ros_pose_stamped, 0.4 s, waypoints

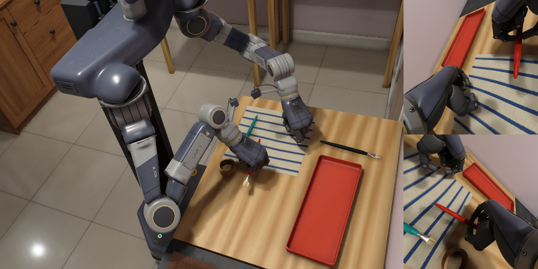R 364 -92 37, -9 0 -100, 100 2 -9, 1, tips 17 35 106, 19 57 108, 6 45 64, -10 42 57, -22 41 52. L 450 62 34, -7 7 -100, -72 69 10, 10, tips 17 -29 107, 17 -66 108, 6 -43 74, -10 -41 66, -21 -39 59. Base. Camera 655 -783 1027, -37 57 -73, 91 38 -16
right_pose: {position: {x: 0.3643, y: -0.0917, z: 0.0373}, orientation: {x: -0.700, y: -0.713, z: 0.031, w: 0.031}}
right_gripper: {position: 0.0012}
right_thumb: {thumb_x: 0.0172, thumb_y: 0.0347, thumb_z: 0.1065}
right_index: {index_x: 0.0188, index_y: 0.0572, index_z: 0.1077}
right_middle: {middle_x: 0.0065, middle_y: 0.0446, middle_z: 0.0643}
right_ring: {ring_x: -0.0100, ring_y: 0.0425, ring_z: 0.0572}
right_little: {little_x: -0.0218, little_y: 0.0410, little_z: 0.0524}
left_pose: {position: {x: 0.4498, y: 0.0619, z: 0.0343}, orientation: {x: 0.392, y: -0.918, z: -0.045, w: 0.020}}
left_gripper: {position: 0.0104}
left_thumb: {thumb_x: 0.0172, thumb_y: -0.0290, thumb_z: 0.1066}
left_index: {index_x: 0.0175, index_y: -0.0655, index_z: 0.1079}
left_middle: {middle_x: 0.0064, middle_y: -0.0434, middle_z: 0.0742}
left_ring: {ring_x: -0.0098, ring_y: -0.0405, ring_z: 0.0656}
left_little: {little_x: -0.0210, little_y: -0.0387, little_z: 0.0591}
base: {forward: 0.0000, left: 0.0000, turn_left: 0.000}

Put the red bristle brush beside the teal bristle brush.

right_pose: {position: {x: 0.3338, y: -0.0040, z: 0.0366}, orientation: {x: -0.706, y: -0.704, z: 0.059, w: 0.057}}
right_gripper: {position: 0.0000}
right_thumb: {thumb_x: 0.0175, thumb_y: 0.0379, thumb_z: 0.1052}
right_index: {index_x: 0.0186, index_y: 0.0535, index_z: 0.1065}
right_middle: {middle_x: 0.0065, middle_y: 0.0447, middle_z: 0.0650}
right_ring: {ring_x: -0.0101, ring_y: 0.0427, ring_z: 0.0571}
right_little: {little_x: -0.0212, little_y: 0.0402, little_z: 0.0531}
left_pose: {position: {x: 0.5081, y: 0.0667, z: 0.0329}, orientation: {x: 0.254, y: -0.967, z: -0.030, w: -0.005}}
left_gripper: {position: 0.0109}
left_thumb: {thumb_x: 0.0171, thumb_y: -0.0291, thumb_z: 0.1066}
left_index: {index_x: 0.0175, index_y: -0.0654, index_z: 0.1078}
left_middle: {middle_x: 0.0064, middle_y: -0.0435, middle_z: 0.0744}
left_ring: {ring_x: -0.0098, ring_y: -0.0406, ring_z: 0.0658}
left_little: {little_x: -0.0207, little_y: -0.0388, little_z: 0.0591}
base: {forward: 0.0000, left: 0.0001, turn_left: 0.000}
